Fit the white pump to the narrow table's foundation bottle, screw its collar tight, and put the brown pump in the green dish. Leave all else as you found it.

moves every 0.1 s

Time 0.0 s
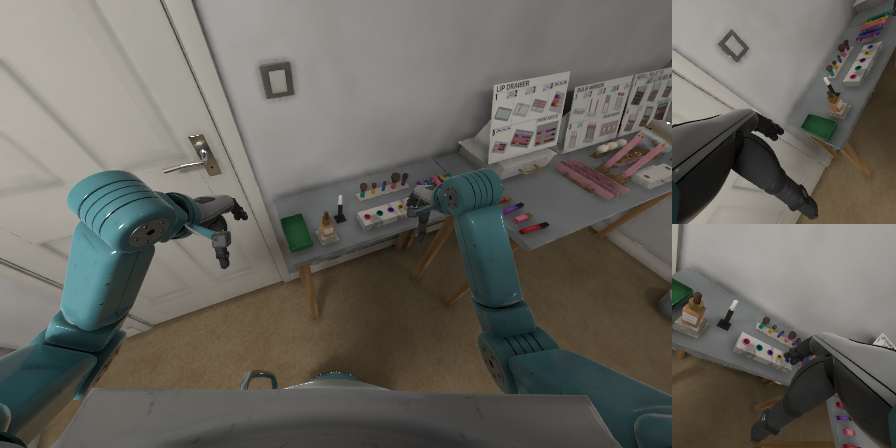C551 R550612346500600500501500600096t515488623i521606624m504606625e571603265 L445593318500600500499500400096t515512623i521394624m504394625e400595265

hold
R497501496e503500498
R493502490500501500500e508501495
R486503481500503500500e505504490
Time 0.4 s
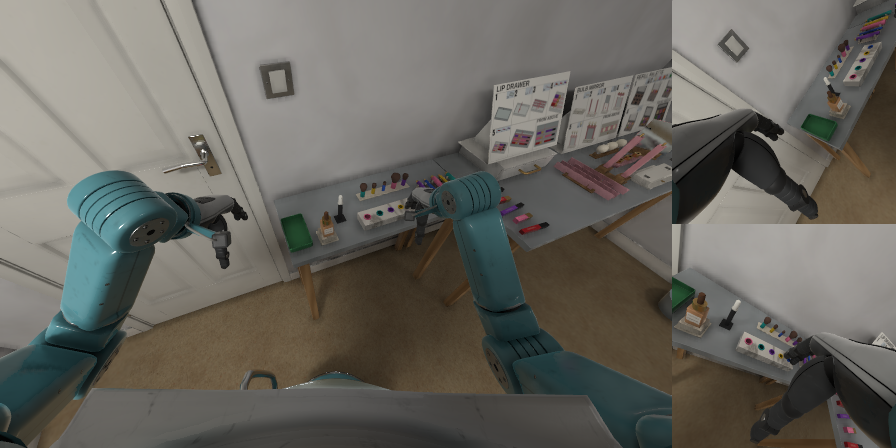C551 R549612344500600500502500600096t515488623i521606624m504606625e573604264 L445593318500600500499500400096t515512623i521394624m504394625e400595265

R480505473500504500500
R474506466500505500500e496508482
R470507461500505500500e497508481
R471508461499505500500e493508481
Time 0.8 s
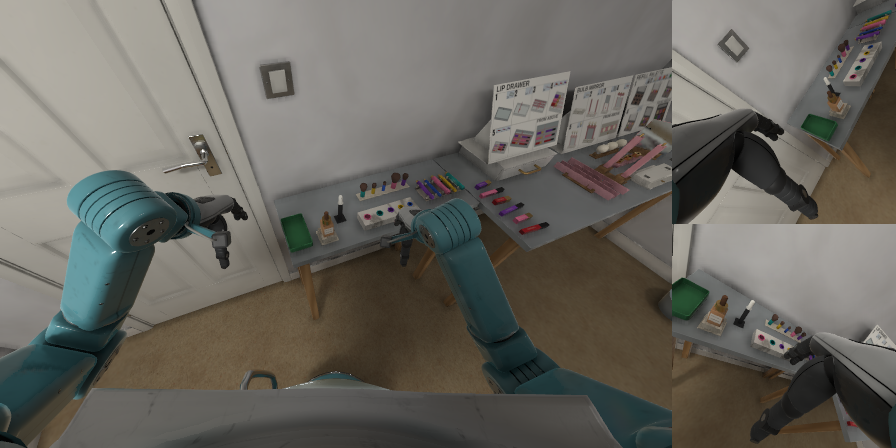C551 R537615329500600501510499600096t515488623i521606624m504606625e572607257 L445593318500600500499500400096t515512623i521394624m504394625e400595265

R474507464499505500500e491507483
R479505472500504500500e497503491
R485504481500503500500e501501496
R492502490
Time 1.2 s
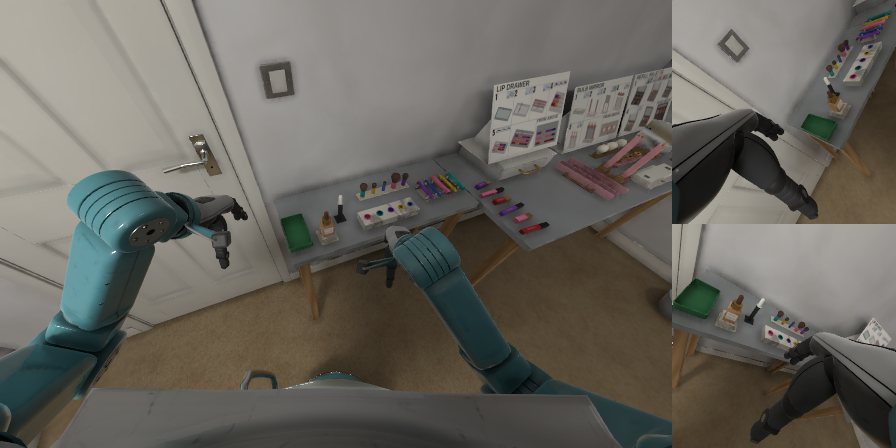C551 R529617318500600501515499599096t515488623i521606624m504606625e570609252 L445593318500600500499500400096t515512623i521394624m504394625e400595265

R497501496
hold
hold
hold
B502499504
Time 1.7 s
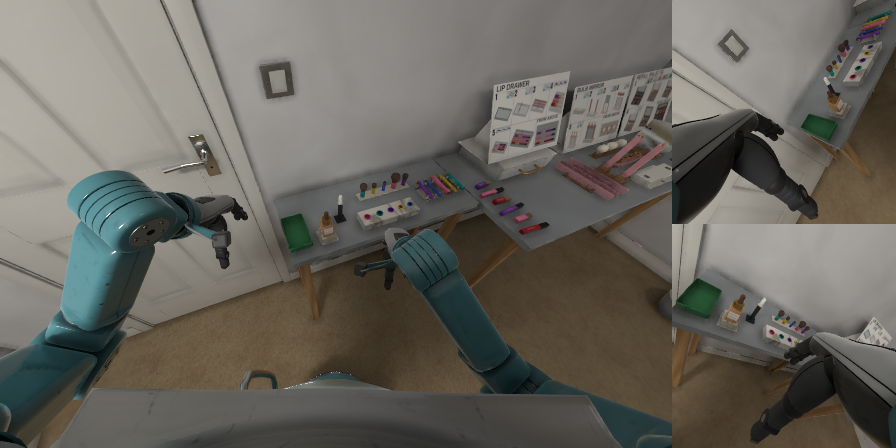C551 R529617318500600500515500599096t515488623i521606624m504606625e570609252 L445593318500600500499500400096t515512623i521394624m504394625e400595265

B509495514
B518490529
B527485543
B534482554
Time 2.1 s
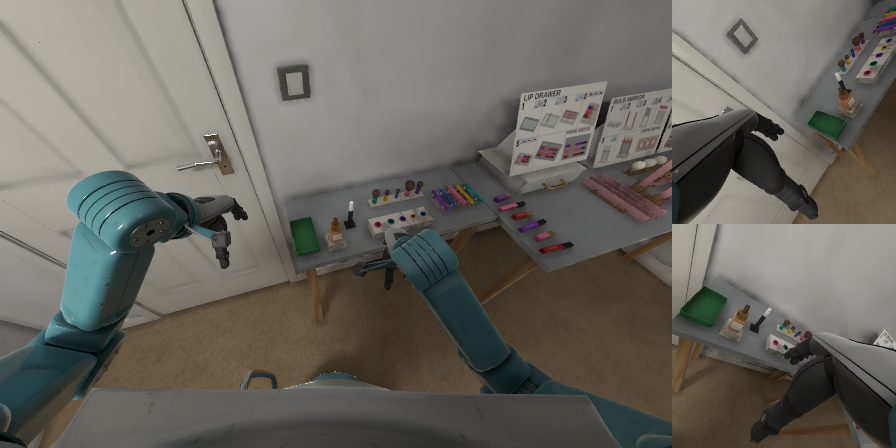C551 R529617318500600500515500599096t515488623i521606624m504606625e570609249 L445593318500600500499500400096t515512623i521394624m504394625e400595265

B540479563
B544478569
B546477572
B546477573
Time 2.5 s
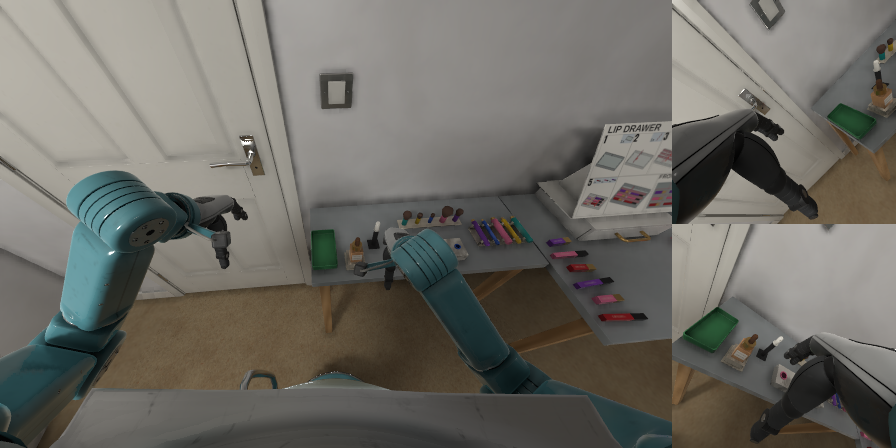C551 R529617318500600500515500599096t515488623i521606624m504606625e569609247 L445593318500600500499500400096t515512623i521394624m504394625e399595265

B545477570
B541479564
B535482556
B528486545
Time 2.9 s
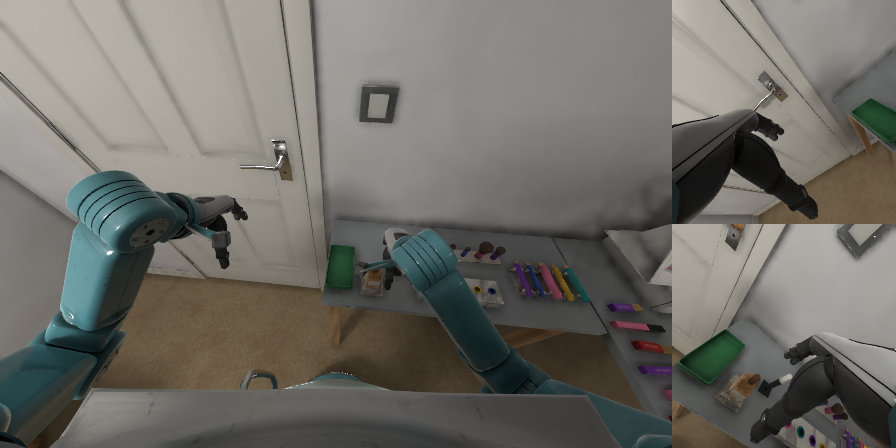C551 R528618317500600500515500599096t515488623i521606624m504606625e569609249 L445593318500600500499500400096t515512623i521394624m504394625e399595265

B519490532
B510494518
hold
hold
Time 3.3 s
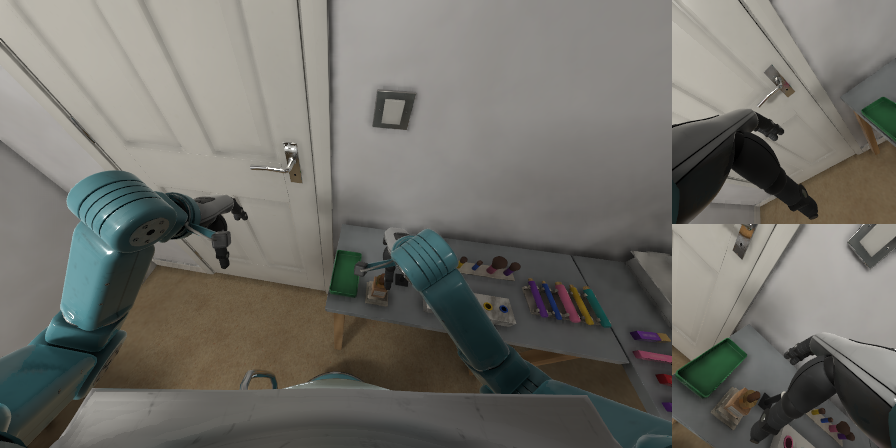C551 R528617318500600500515500599096t515488623i521606624m504606625e570609252 L445593318500600500499500400096t515512623i521394624m504394625e400595265

hold
hold
hold
R501507500t500505501i500495501m500495500 L504504505500500497500t500495501i500505501m500505500e496499498
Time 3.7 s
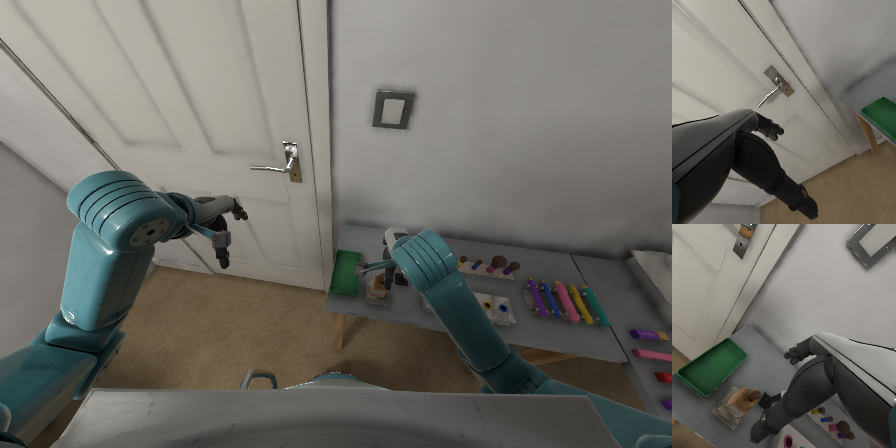C551 R529618318500600500515500599096t515488623i521605624m504606625e570609252 L445593319500600500499500400096t515512623i521395624m504394625e400595265

R502514501t500510501i500490501m500489500 L509510509500499493500t500490501i500510501m500511500e493499494
R502522501500501500500t500511501i500488501m500488500 L516519513500499486500t500489501i500512501m500512500e499507485
R501526501t500513500i500488500m500488500 L523526513501499481500t500487500i500512500m500512500e507516475
R501524500t500512500i500489500m500488500 L529532507502498476500t500488500i500511500m500512500
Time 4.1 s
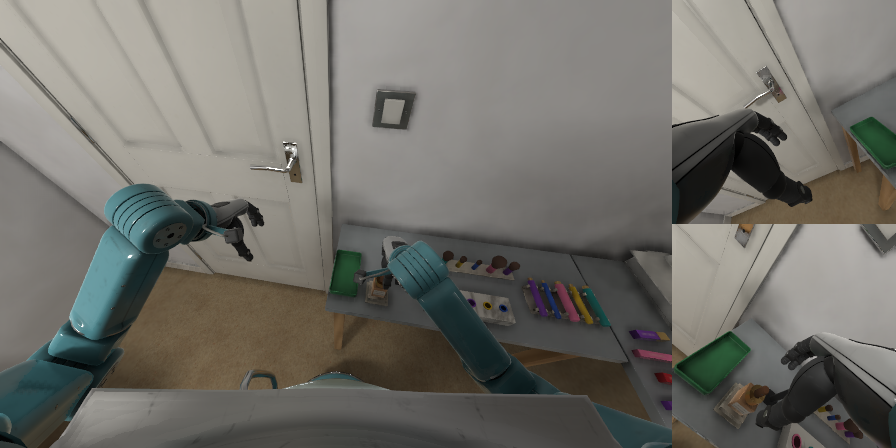C551 R529627318500600500516500599073t515503624i521590626m504591625e572609247 L453602324522598500500500400073t515497624i521410626m504409625e400597260

R500517500t500512500i500489500m500488500 L533534499502497472500t500488500i500511500m500512500
R500509499t500502500i500499500m500497500 L535532488501498470500t500487500i500511500m500512500
Rt500513499i500493499m500497499 L536528480501498470500t500489500i500511500m500512500
Rt500501500i500498500m500498500 L536525478502497470500t500496500i500503500m500502500
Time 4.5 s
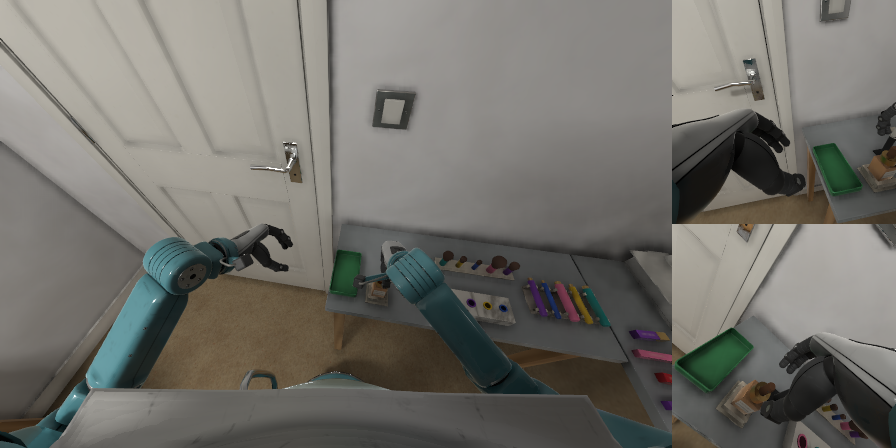C551 R529630318500600500516500599053t515514624i521581625m504583625e573610245 L470614318560580502503500400044t515483624i521424626m504424625e407606238

Rt500504500i500495500m500495500 L535525481502497471500t501481496i500513497m500506498
Ri500499500m500499500 L532525488501498473500t500499500i500503500m500503500
Rt501519497i500487498m500495499 L528523493501498477500t500493499i500506499m500504499
Rt500501500i500499500m500498500 L520518497501498483500t499506501i500496501m500500501
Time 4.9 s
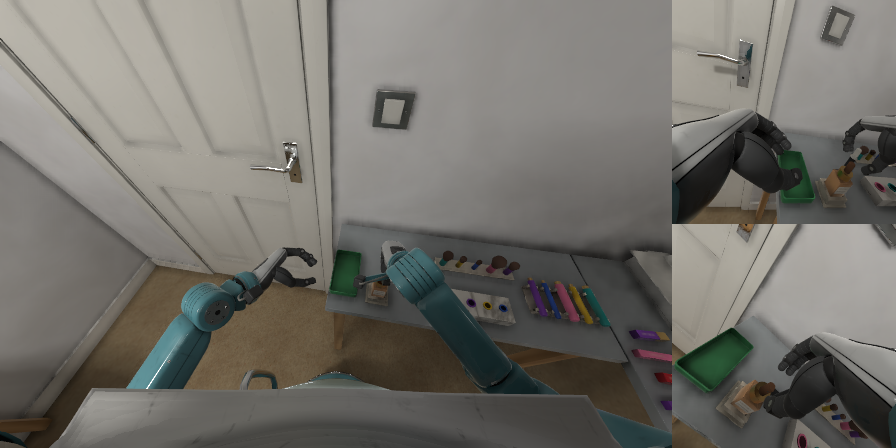C551 R529630318500600500516500599038t516523623i521573625m504579625e573610245 L483623314584554506507500400032t515475624i521430625m504427624e414608222

L513513498501498489500
L507507499500499494500
hold
hold
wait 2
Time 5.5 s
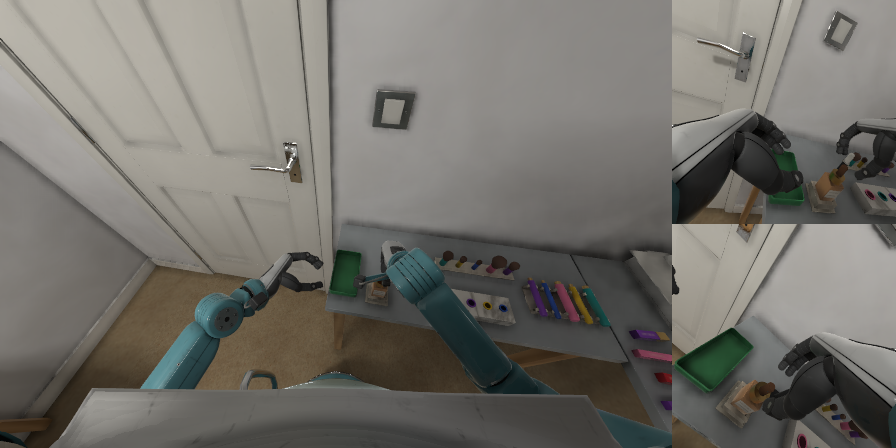C551 R529630318500600500516500599048t515516624i521578625m504579625e573610245 L486625313588547507508500400038t515479624i521427625m504426625e415608220

R500507500
R499515500
R499521499
R500524499499500500500
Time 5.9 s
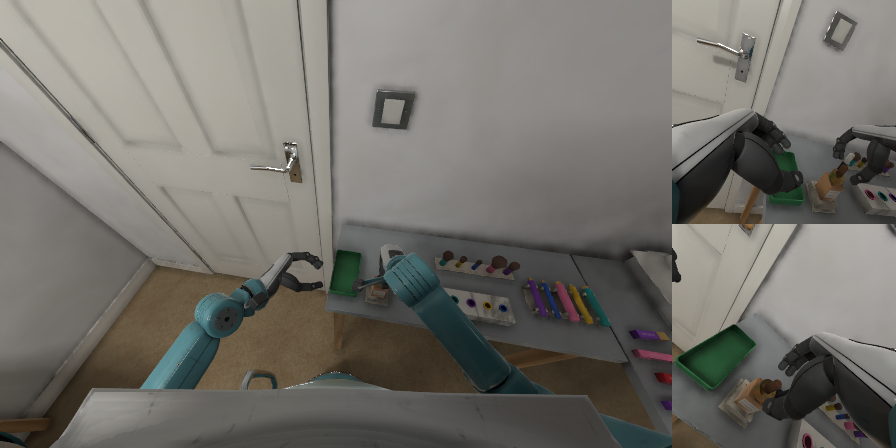C551 R529636318500600500516500599048t515516624i521578625m504579625e573610243 L486625313588547507508500400038t515479624i521427625m504426625e415608220

R500522500
R500517500
R500509499
hold
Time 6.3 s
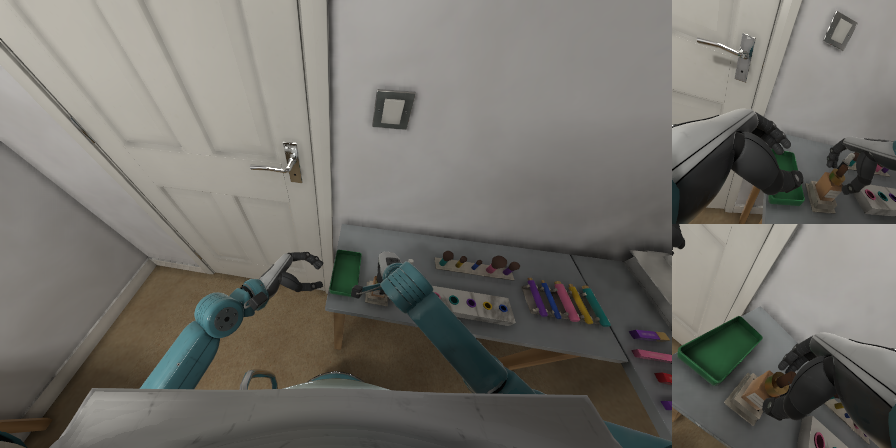C551 R529643318500600499516501599048t515516624i521578625m504579625e574610241 L486625313588547507508500400038t515479624i521427625m504426625e415608220

R500500500
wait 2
Rt500504500i500495500m500495500
hold
Rt500504500i500495500m500495500
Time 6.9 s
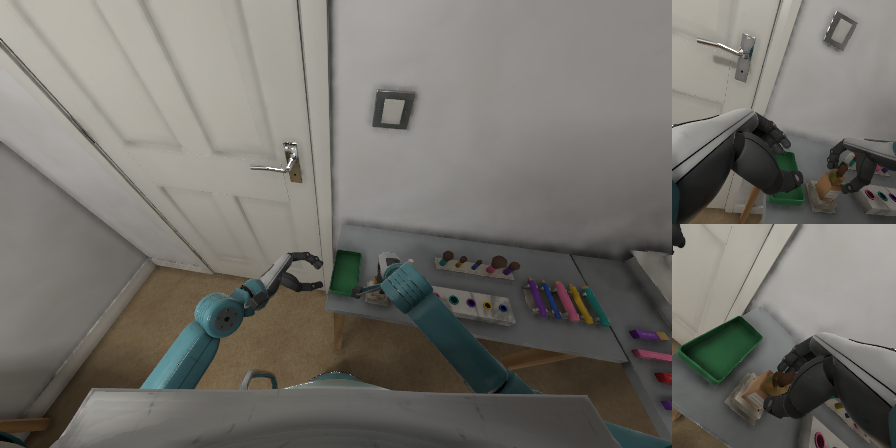C551 R529643318500600499516501599040t515519624i521574625m504574625e574610241 L486625313588547507508500400038t515479624i521427625m504426625e415608220

Rt500504500i500495500m500495500
Rt500504500i500495500m500496500
Rt500504500i500495500m500495500
Rt500504500i500495500m500495500
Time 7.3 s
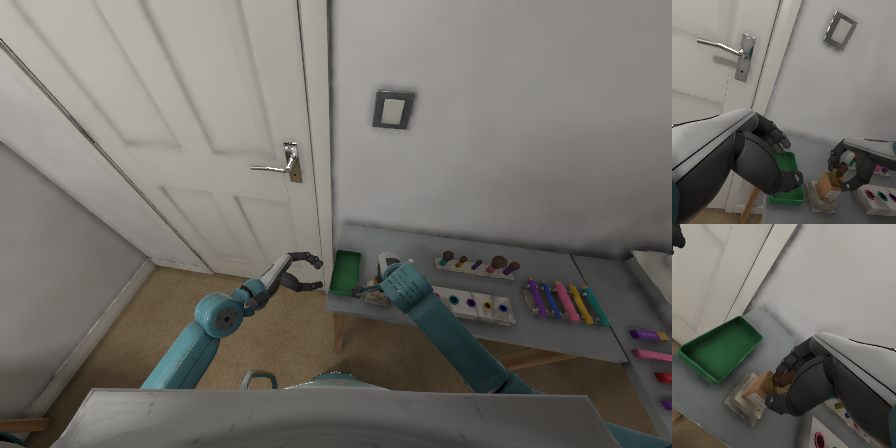C551 R529643318500600499516501599030t515523624i521568625m504569625e574610241 L486625313588547507508500400038t515479624i521427625m504426625e415608220

Rt500504500i500495500m500496500
Rt500505500i500499500m500495500
Rt500499500m500495500
Rt500502499i500497499m499500500
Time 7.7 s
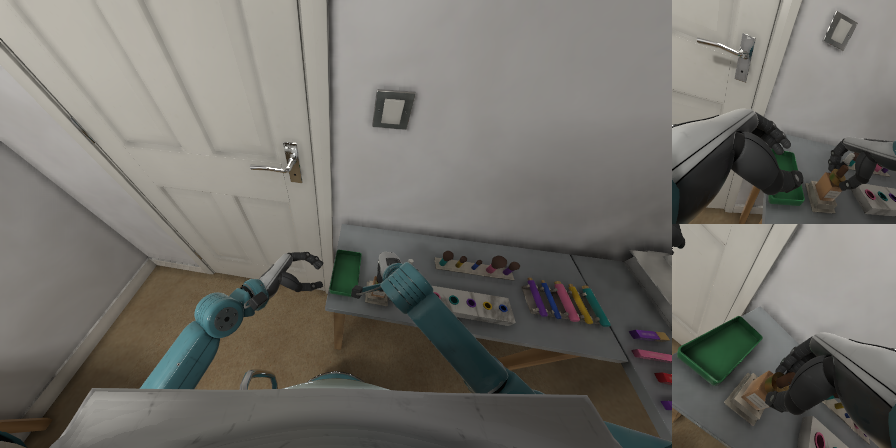C551 R529643318500600500516500599027t515524625i521567626m504564626e574610241 L486625313588547507508500400038t515479624i521427625m504426625e415608220

Rt500507498i500494498m500500499
Rt501512498i500493499m500499499
Ri500493499
R500500500500493500500m500497499
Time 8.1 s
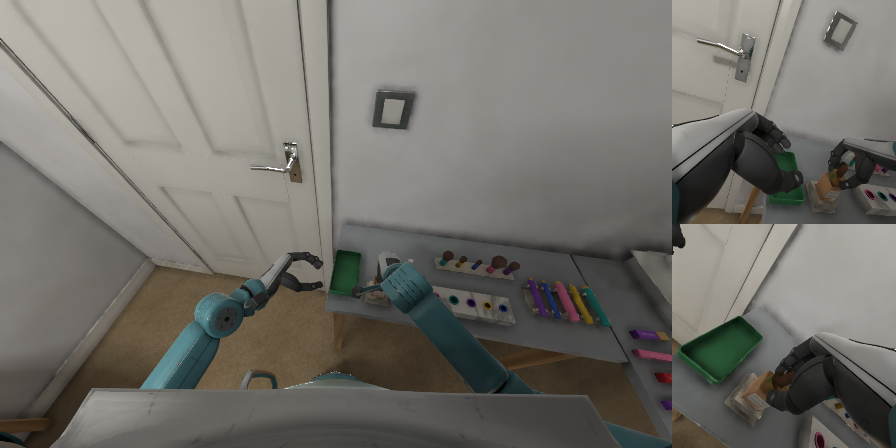C551 R529643318500600499515501599025t515526624i522566626m504565625e574610241 L486625313588547507508500400038t515479624i521427625m504426625e415608220

R500500500500482500500i499492498
R500500500500468500500
R500500500500456501500e551478518
R500500500500448501500t500510497i500491497
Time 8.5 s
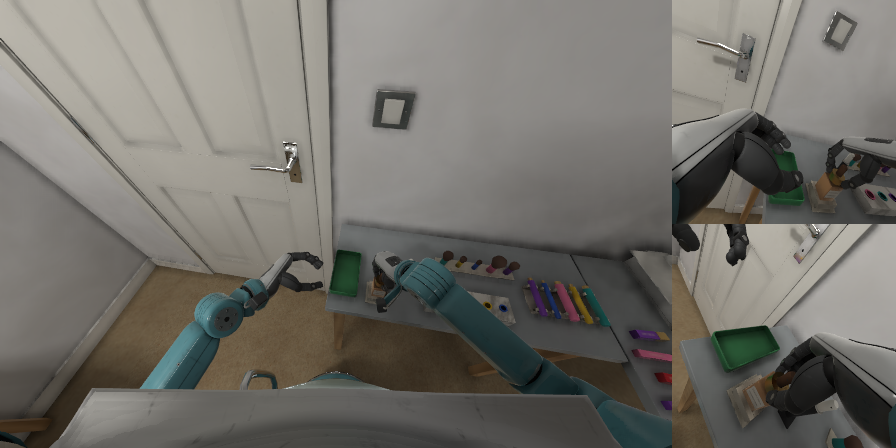C551 R529643318501600500465500594025t516526625i521566626m504565625e588605245 L486625313588547507508500400038t515479624i521427625m504426625e415608220

R501500500499446501500t500512497i500490497m501497499
R500500500499446501500t500513497m501496499
R500500500499446501500
R501500500499446501500e506476537
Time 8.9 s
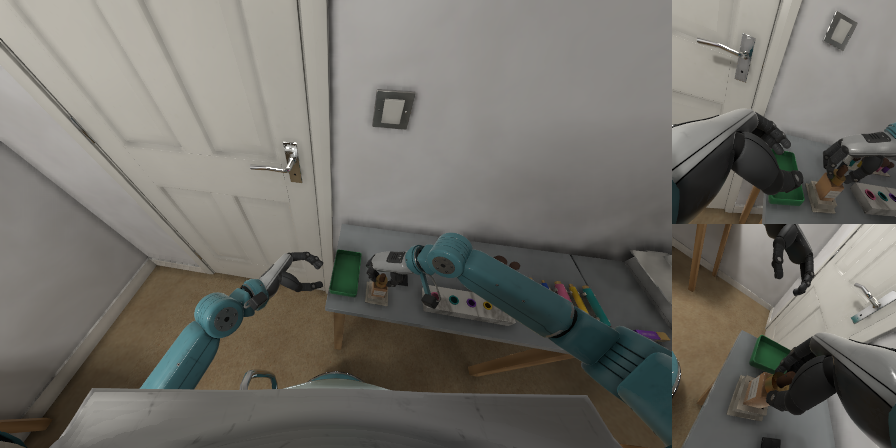C551 R529643318501600500413501550024t515526624i521566625m504565625e603591259 L486625313588547507508500400038t515479624i521427625m504426625e415608220

R501500500499446500500
R500500500500445500500
R500500500500445501500
R500500500499445501500
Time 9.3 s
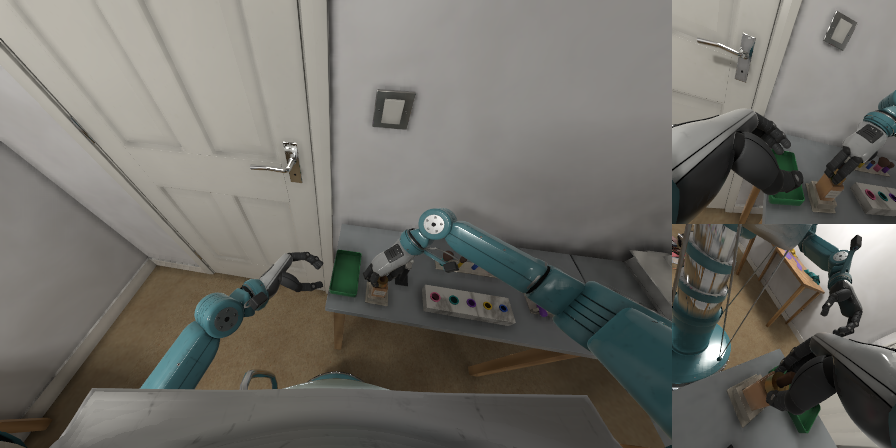C551 R529643318500600500407500464024t515526624i521566625m504565625e597586274 L486625313588547507508500400038t515479624i521427625m504426625e415608220

R500500500499445500500
R500500500500446499500
R500500500500446499500
R500500500500446500500
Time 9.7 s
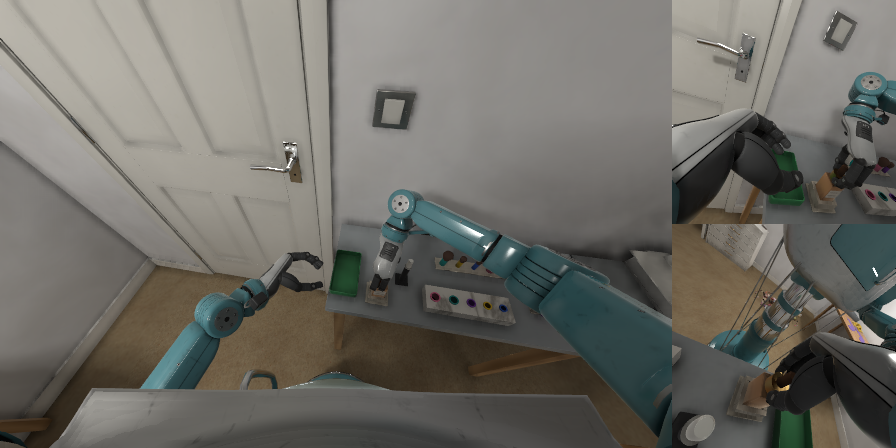C551 R529642318500600500460500408024t515526624i521566625m504565625e582582288 L486625313588547507508500400038t515479624i521427625m504426625e415608220

R500500500500446500500
R499500500501445500500e470479522
R499500500501445499500e475472523
R500500501500451499500e480475517
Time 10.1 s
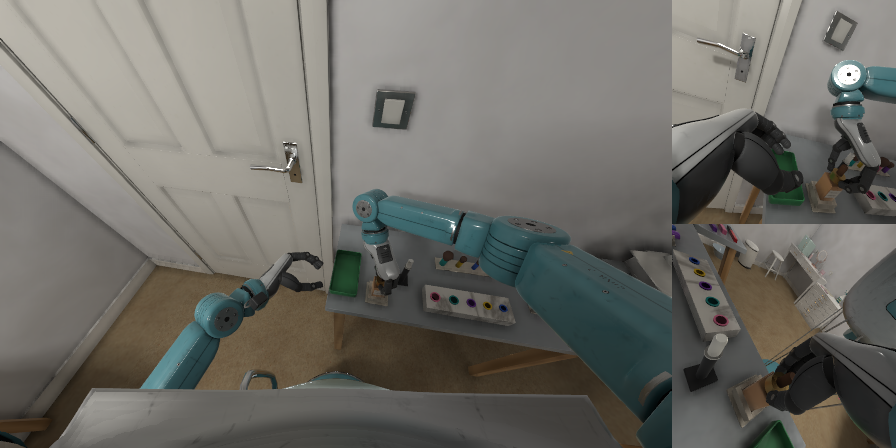C551 R529642318500600501537501407024t515526624i521566625m505564625e569573297 L486625313588547507508500400038t515479624i521427625m504426625e415608220

R500499501499461500500
R500500500500475500500
R500500500500489500500
R500500500500497500500
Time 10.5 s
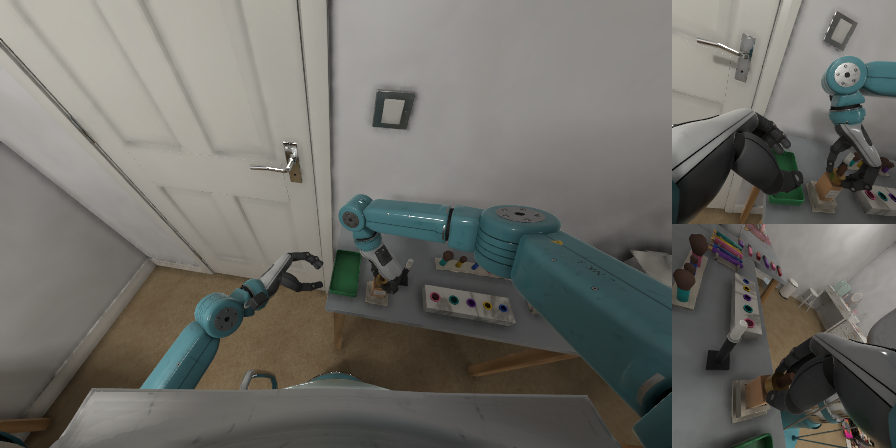C551 R529642318500600500563500423024t515526624i521566625m505565625e565570300 L486625313588547507508500400038t515479624i521427625m504426625e415608220

hold
hold
R500500500500501500500t501507499i500495499m500498499
R500500500500502500500t500501500i500499500m500499500
R500500500500502500500t500499500i500501500m500501500
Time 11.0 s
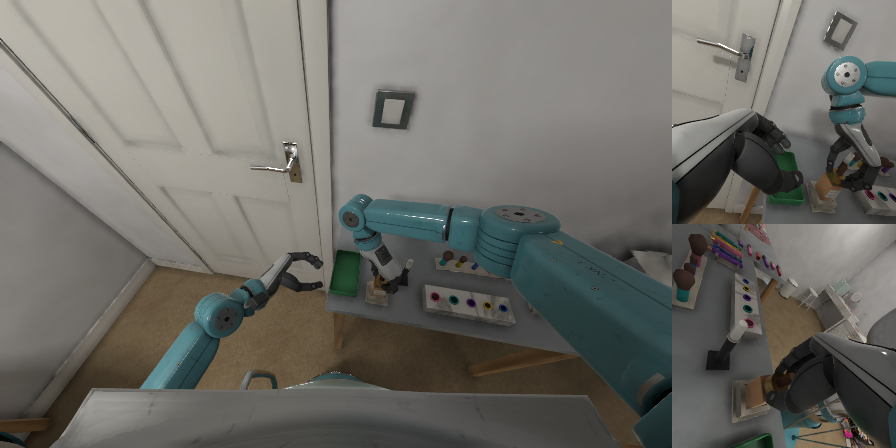C551 R529642318500600500563500422025t515525625i522566626m504565625e565570300 L486625313588547507508500400038t515479624i521427625m504426625e415608220

R500500500500504500500t500499500i500502500m500502500
R500501500500513500500t500498500i500502500m500503500
R500501500500525500500t500497500i500503500m500503500
R500500500500538500500t500496500i500504500m500506500e514503496
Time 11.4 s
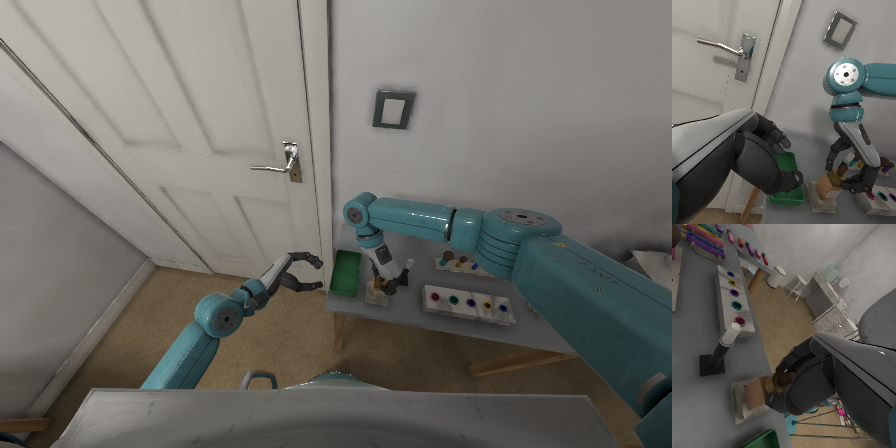C551 R529642318500600500546500411031t515523625i522569626m504568625e566571299 L486625313588547507508500400038t515479624i521427625m504426625e415608220

R500500500500548500500t500498500
R500500500500553500500m500503500
R501500500500554501500i499501500
R501500500500554501500e541507482
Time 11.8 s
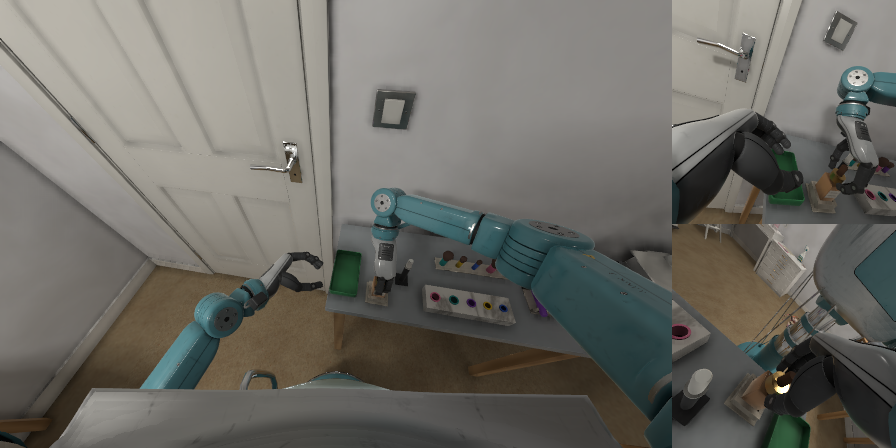C551 R529642318501600500475501403037t515521625i522572626m504573625e578574295 L486625313588547507508500400038t515479624i521427625m504426625e415608220

R500500500500554500500
R500500500500553500500
R500500500501553501500
R500500500501554501500e541502469
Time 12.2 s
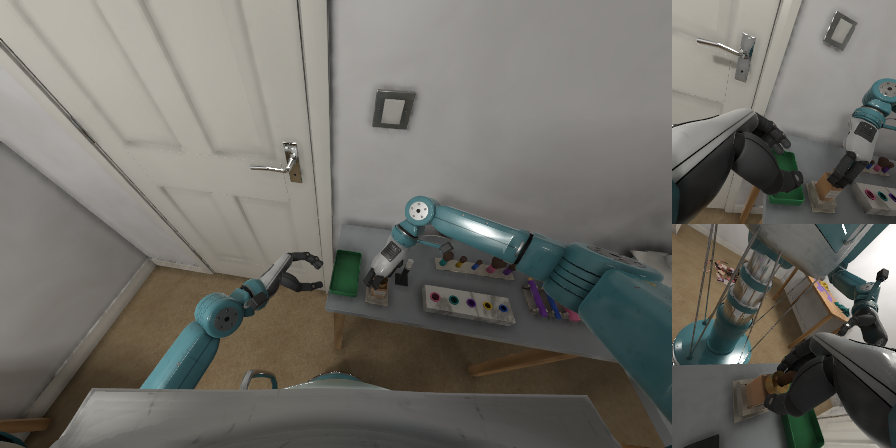C551 R529643318501600500414501449037t515521625i521572626m504573625e595577284 L486625313588547507508500400038t515479624i521427625m504426625e415608220

R500500499501554501500
R500500499500552501500
R499499499500551501500e519514464
R498500498501551501500e505532456
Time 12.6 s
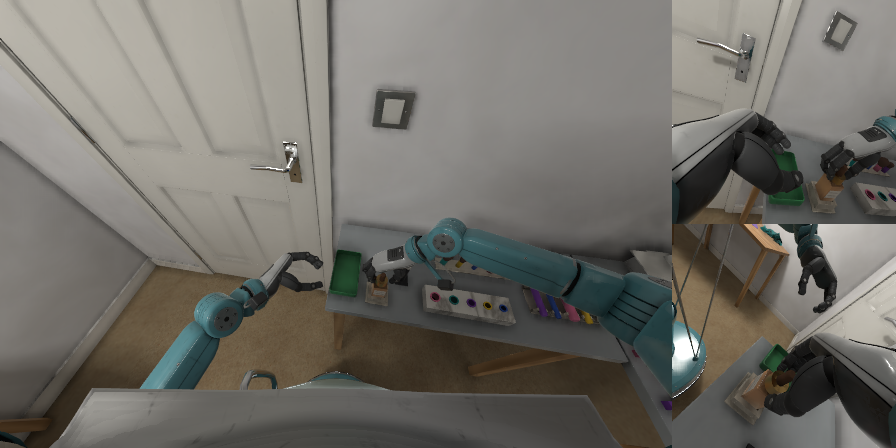C551 R529642318501600499403501523037t515521625i521572626m504573625e607578271 L486625313588547507508500400038t515479624i521427625m504426625e415608220

R499500499501553500500e495538455
R500500500501554500500
R500499501501554500500
R499500501502554499500
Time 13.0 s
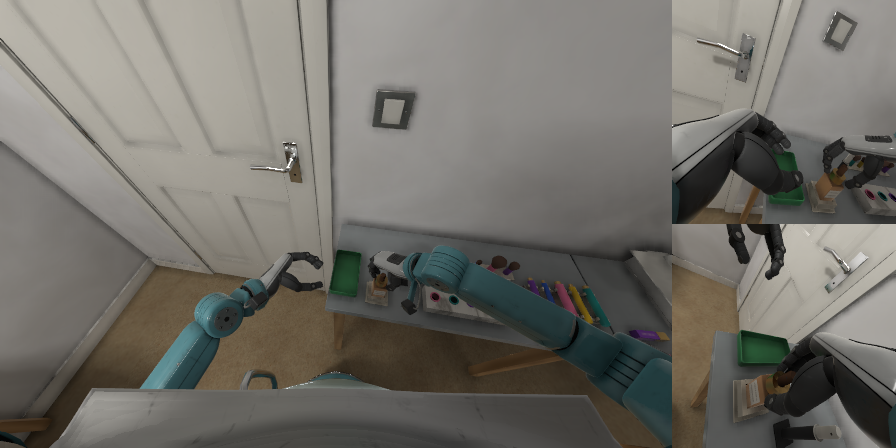C551 R529643318499600498446501584037t515521625i521572626m504573625e602594256 L486625313588547507508500400038t515479624i521427625m504426625e415608220

R500500500501554499500
R500499500501546499500
R500499500501535499500
R499500500501520499500
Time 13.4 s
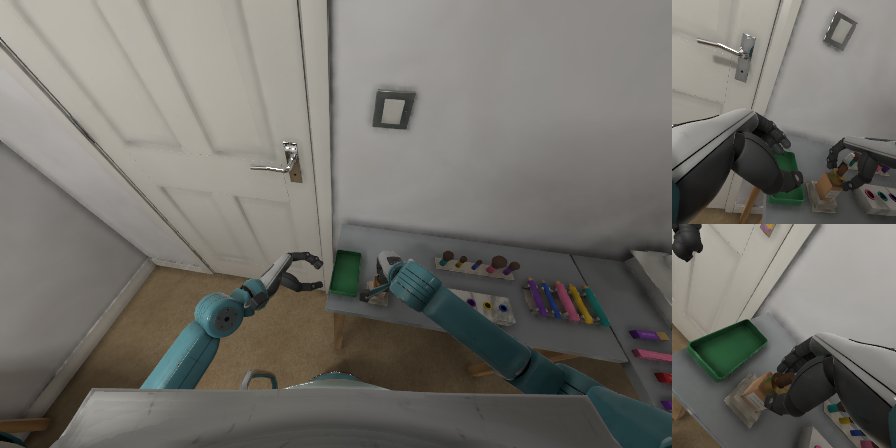C551 R529642318499600500509501600037t515521625i521572626m504573625e585605248 L486625313588547507508500400038t515479624i521427625m504426625e415608220

R499500499500508499500
hold
hold
Rt500504500i500496500m500498500
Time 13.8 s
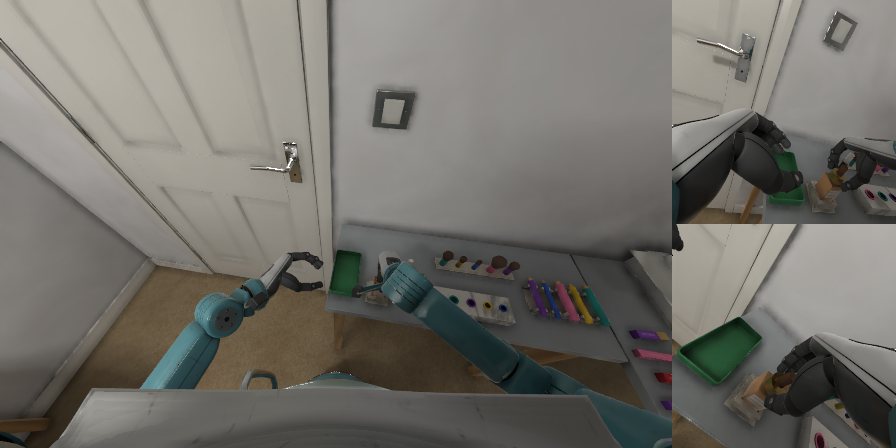C551 R529642318499600500516500599036t515521625i521572626m504573625e582607248 L486625313588547507508500400038t515479624i521427625m504426625e415608220

Rt500507500i500494500m500495500
Ri500493500m500495500
Rt500506500i500493500m500495500
Rt500500499i500498500m500495500
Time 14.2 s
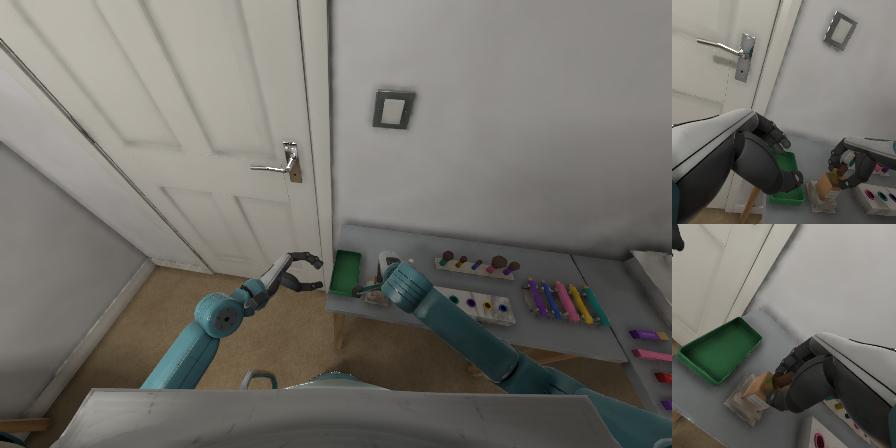C551 R529642318500600500516500599026t515526625i521567626m504566625e582607248 L486625313588547507508500400038t515479624i521427625m504426625e415608220

Rt500500499i500499499m500495500
Rm500495500
Rt500507499i500493499m500500499
Rt501512498i500491498m500500499
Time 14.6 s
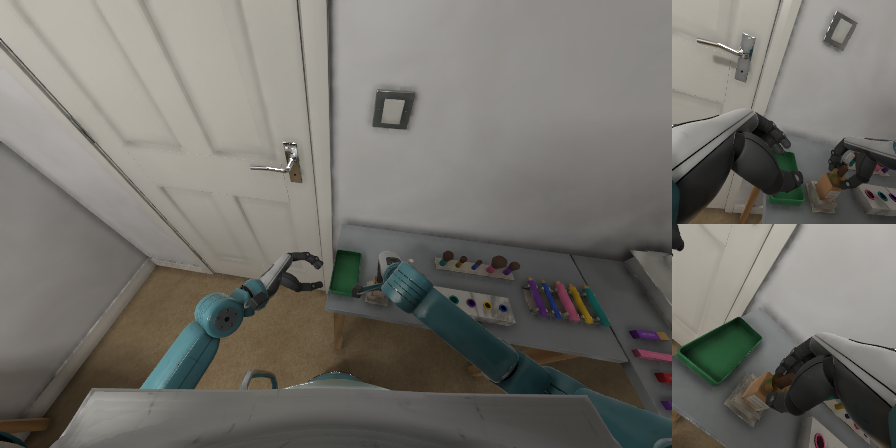C551 R529642318500600500516500599026t515524625i521566626m504564626e582607248 L486625313588547507508500400038t515479624i521427625m504426625e415608220

Rm500499499
R500500500500499500500t501512498i500491498m500497499
R500500500500489500500
R500500500500477500500
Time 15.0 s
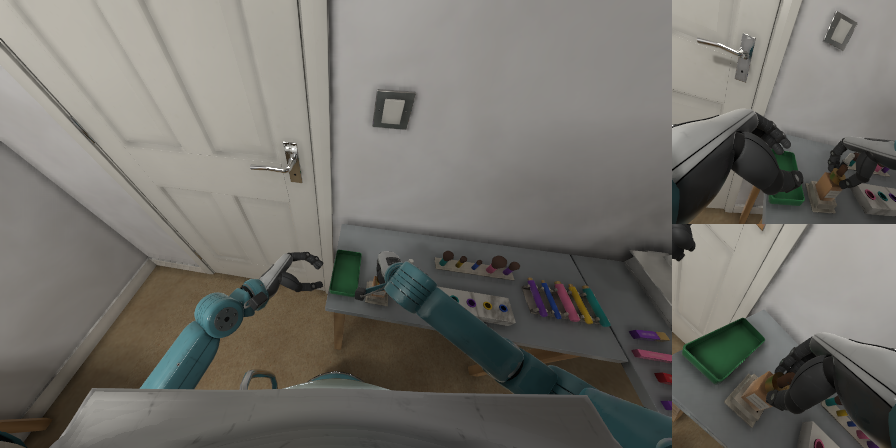C551 R529642318500600500505500600024t515526625i522566626m504565625e584606248 L486625313588547507508500400038t515479624i521427625m504426625e415608220

R500500500500463500500
R500500500500452500500
R500500500500446500500t501513497i499490497
R500500500499445501500t501514496i499489496m500496498
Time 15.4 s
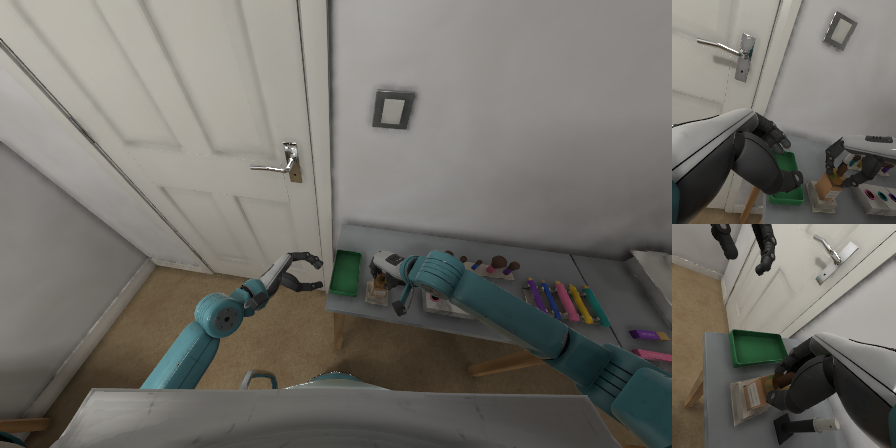C551 R529642318501600500448500586024t515526625i522565626m504564625e600595254 L486625313588547507508500400038t515479624i521427625m504426625e415608220

R501500500499447501500t501515496
R501500500499448501500i499489497
R501500500499448501500
R501500501499448501500
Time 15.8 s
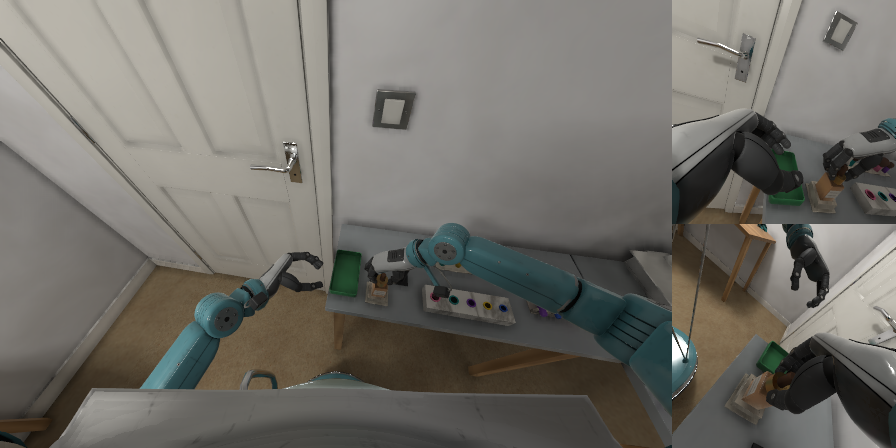C551 R529642318501600500402501517023t515527625i521566626m504564625e606582268 L486625313588547507508500400038t515479624i521427625m504426625e415608220

R500500501500447500500
R500500500500446500500
R500500500499446500500
R500500500499445500500
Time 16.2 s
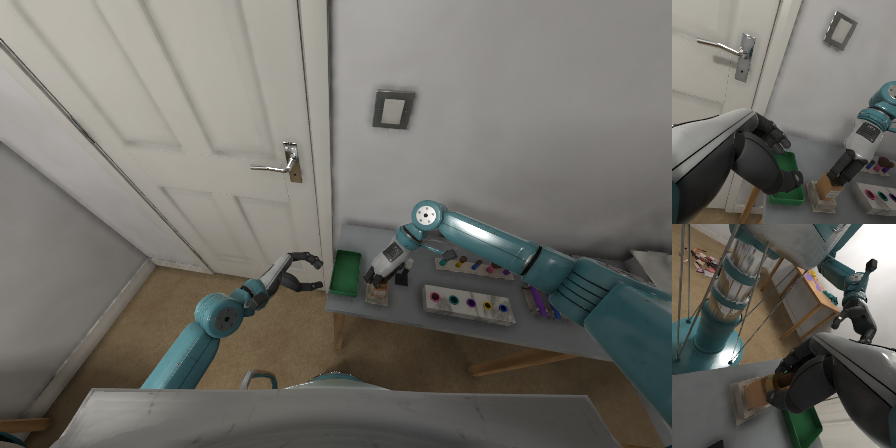C551 R529642318500600500417500444023t516527625i521566626m504564625e595580281 L486625313588547507508500400038t515479624i521427625m504426625e415608220

R499500500500445500500
R499500500500445499500
R500500501500445499500
R500499501500445499500
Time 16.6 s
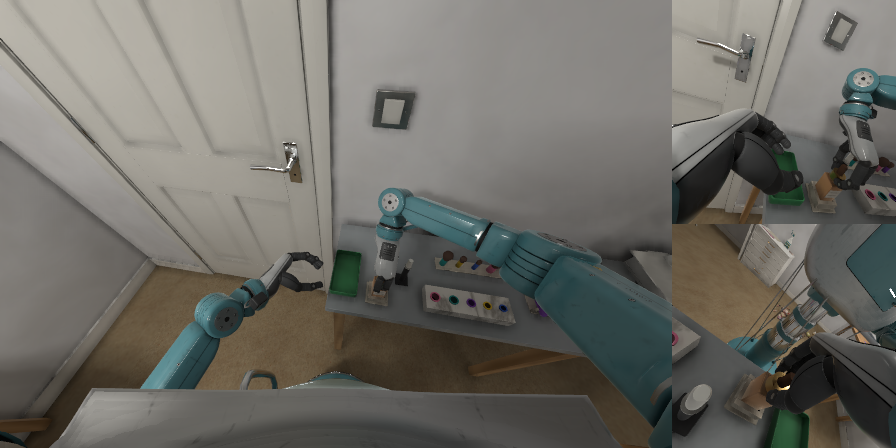C551 R529642318499600500482500402023t516527625i521566626m504564625e578577293 L486625313588547507508500400038t515479624i521427625m504426625e415608220

R500499500500445499500e465487517
R499500500500445499500e471482516
R499499501500452499500e478481514
R499499501500462499500e486483510
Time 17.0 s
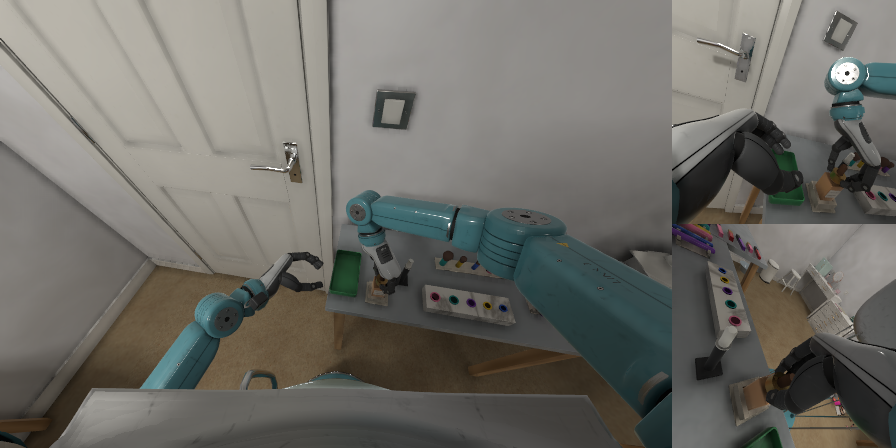C551 R529642318499600500551500414023t516527625i521566626m504564625e567571299 L486625313588547507508500400038t515479624i521427625m504426625e415608220

R500500500500476499500
R500500500
hold
Rt499514496
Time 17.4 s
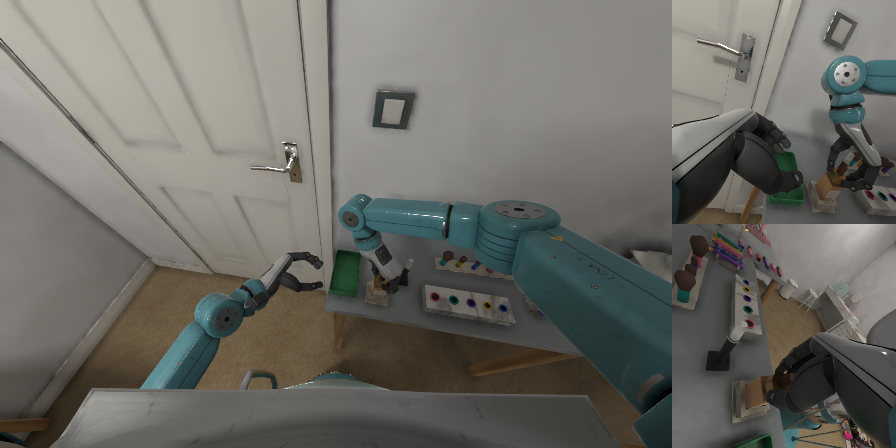C551 R529642318500600500563500423023t516527625i521566626m504564625e565568301 L486625313588547507508500400038t515479624i521427625m504426625e415608220

Rt499513497i499489497m501497499
Rt500506499i500495499m500499500
R500500500500501500500t501500500i500501500m499500500
R500500500500502500500t501499500i500501500m500501500
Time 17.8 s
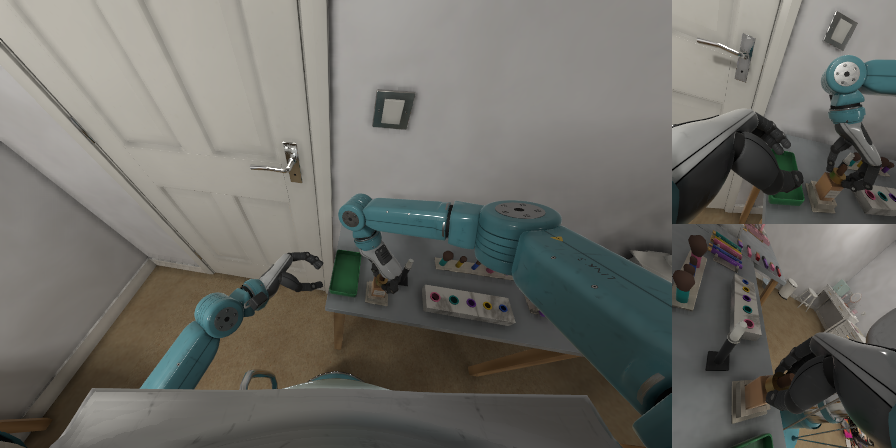C551 R529642318500600500563500422026t516526625i522567626m503565625e565568301 L486625313588547507508500400038t515479624i521427625m504426625e415608220

R500500500500503500500t500498500i500502500m500502500
R500500500500510500500t500498500i500502500m500502500
R500500500501521500500t500496500i500503500m500504500
R500501500501534500500i500505499m500505500e513503497
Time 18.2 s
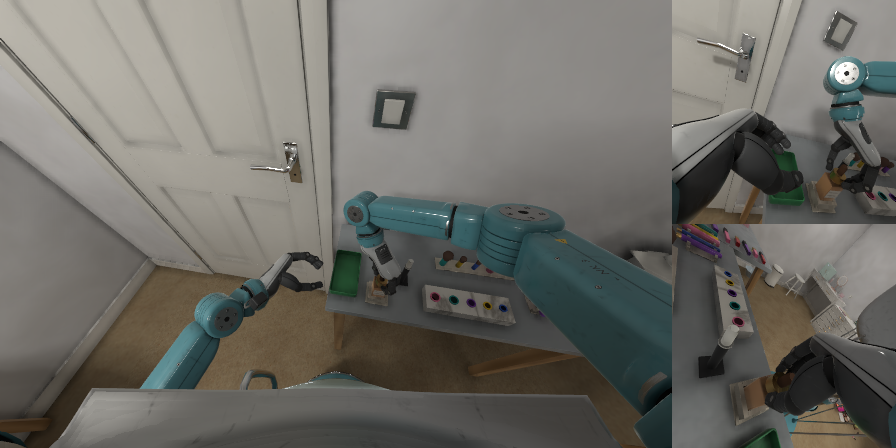C551 R529642318500600501544501410032t515523625i522570626m504569625e566569300 L486625313588547507508500400038t515479624i521427625m504426625e415608220

R500501500500546501500
R500500500500552501500i500502500
R501500500500553500500
R501500500500553500500e539506484
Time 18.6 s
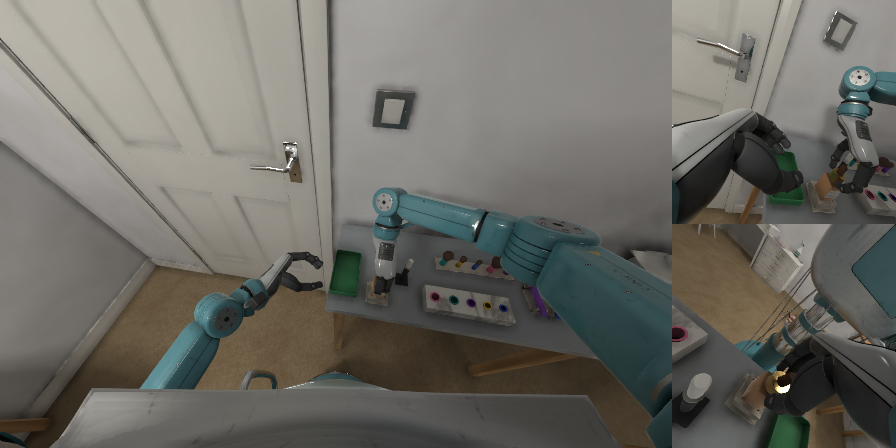C551 R529642318501600501471501404036t515521625i522573626m504572625e577572296 L486625313588547507508500400038t515479624i521427625m504426625e415608220

R501500500500554501500
R500500500500554501500
R500500499500554501500e543503472
R500500499500553501500m500501500
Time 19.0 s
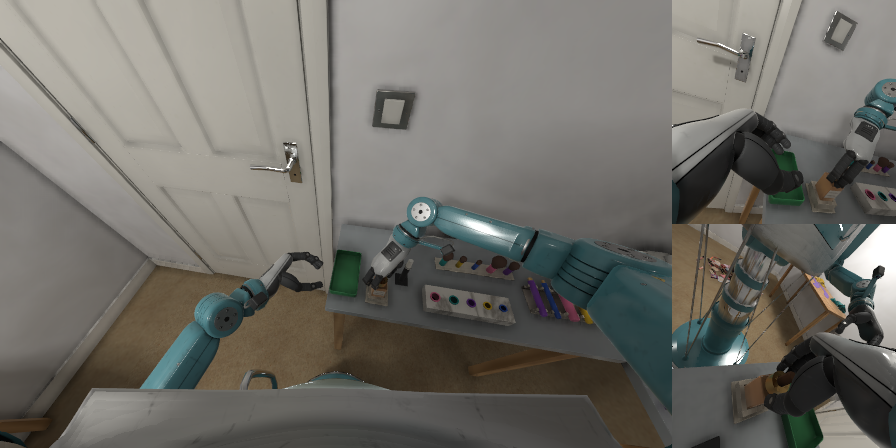C551 R529642318501600500412501453036t515521625i522573626m504572625e594574287 L486625313588547507508500400038t515479624i521427625m504426625e415608220

R500500499500553501500
R500501499500552500500
R499500499501550500500e523510468
R498499499501550501500e512528459
